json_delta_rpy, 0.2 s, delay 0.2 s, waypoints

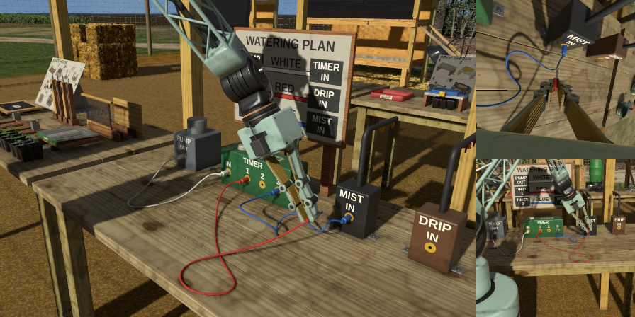R 134 -986 99, -29 -41 -87, -69 -54 48, 13. Base. Camera -683 -699 538, 93 -14 -34, -14 -99 1

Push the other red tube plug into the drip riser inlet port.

{"arm": {"position": {"x": -92.2, "y": -77.5, "z": -10.0}, "rotation": {"roll": -0.8, "pitch": 0.0, "yaw": 1.1}, "grip": 0.00}}
